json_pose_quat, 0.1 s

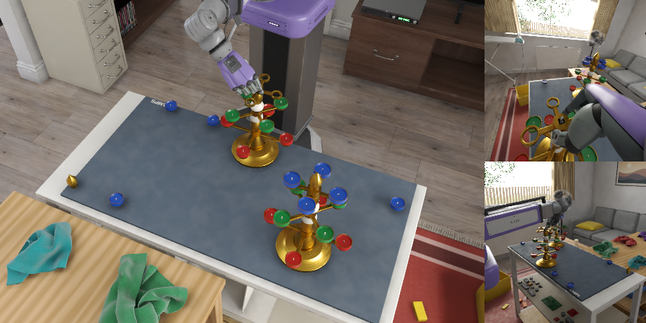R 526 261 278, -43 24 -87, 50 86 -1, 12, tips 16 22 122, 15 65 123, 7 33 70, -8 29 65, -17 31 56. Base. Camera 1427 774 1163, -56 -35 -76, -53 85 0
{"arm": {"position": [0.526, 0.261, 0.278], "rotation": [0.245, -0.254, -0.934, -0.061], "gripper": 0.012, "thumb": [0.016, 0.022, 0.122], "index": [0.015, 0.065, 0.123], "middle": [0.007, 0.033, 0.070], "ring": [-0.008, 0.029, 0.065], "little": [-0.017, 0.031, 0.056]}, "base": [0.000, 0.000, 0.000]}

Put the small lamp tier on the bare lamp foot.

{"arm": {"position": [0.526, 0.260, 0.278], "rotation": [0.245, -0.257, -0.933, -0.061], "gripper": 0.013, "index": [0.015, 0.067, 0.123], "middle": [0.007, 0.032, 0.070], "ring": [-0.008, 0.029, 0.064], "little": [-0.017, 0.031, 0.057]}}
